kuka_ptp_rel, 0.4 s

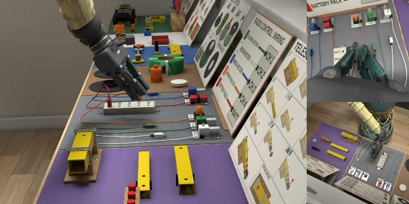R joints 133 16 39 110 82 53 -44, 797 -77 90, 54 -19 -82, -66 -71 -26, 11. Torso joints 464. Camera 324 -1335 493, 36 88 -31, 92 -39 -4

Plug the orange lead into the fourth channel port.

PTP_REL {A1 -3.36, A2 11.04, A3 7.40, A4 -3.39, A5 21.19, A6 -3.92, A7 6.41}
GRIP(0.0)
